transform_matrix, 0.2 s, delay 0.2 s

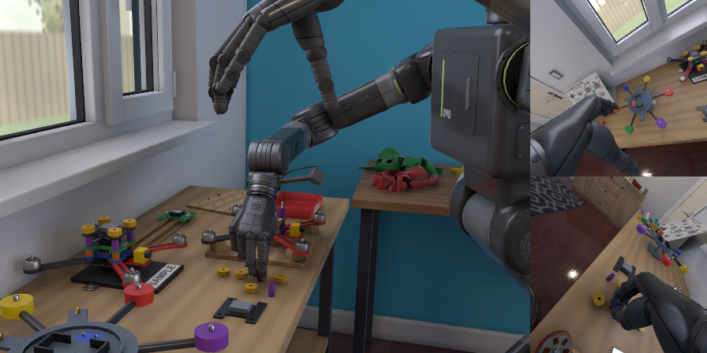R 435 7 780, 0 0 -100, 34 94 0, 0, tips 16 39 124, 24 58 125, 6 51 124, -10 43 56, -22 42 51. L 449 386 1136, 0 0 -100, -100 0 0, 96, tips 15 12 123, 21 -106 124, 4 -106 125, -13 -107 122, -28 -104 102. Camera 509 978 1194, -8 -97 -23, -100 8 2
right matrix: -0.941 0.339 -0.002 0.435 0.339 0.941 0.001 0.007 0.002 0.001 -1.000 0.780; gripper: 0.000; thumb: 0.016 0.039 0.124; index: 0.024 0.058 0.125; middle: 0.006 0.051 0.124; ring: -0.010 0.043 0.056; little: -0.022 0.042 0.051
left matrix: 0.001 -1.000 -0.002 0.449 -1.000 -0.001 -0.001 0.386 0.001 0.002 -1.000 1.136; gripper: 0.096; thumb: 0.015 0.012 0.123; index: 0.021 -0.106 0.124; middle: 0.004 -0.106 0.125; ring: -0.013 -0.107 0.122; little: -0.028 -0.104 0.102

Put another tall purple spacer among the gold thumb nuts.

right matrix: -0.940 0.341 -0.001 0.435 0.341 0.940 0.001 0.007 0.002 0.001 -1.000 0.780; gripper: 0.004; thumb: 0.016 0.037 0.124; index: 0.024 0.060 0.126; middle: 0.006 0.053 0.124; ring: -0.011 0.042 0.056
